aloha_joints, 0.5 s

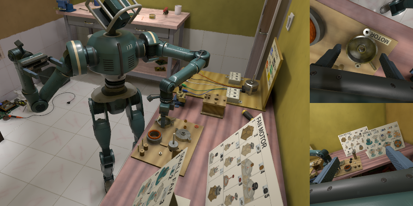R joints 1 42 76 139 -69 86 -2, 282 -352 380, 85 53 -7, 53 -85 -2, 110. L joints 88 42 -99 113 -96 81 -57, 404 145 45, 0 -1 -100, -78 62 -1, 92. Torso joints 477. Base. Camera 1212 -329 804, -73 37 -57, 44 90 3
[1.532, 0.733, -1.728, 1.978, -1.668, 1.405, -0.989, 0.84, 0.023, 0.734, 1.320, 2.422, -1.201, 1.504, -0.031, 1.00, 0.477, 0.000, 0.000, 0.000]

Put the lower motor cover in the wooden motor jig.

[1.520, 0.725, -1.767, 1.967, -1.695, 1.368, -0.983, 0.84, 0.023, 0.736, 1.319, 2.422, -1.201, 1.503, -0.030, 1.00, 0.476, 0.000, 0.000, 0.000]
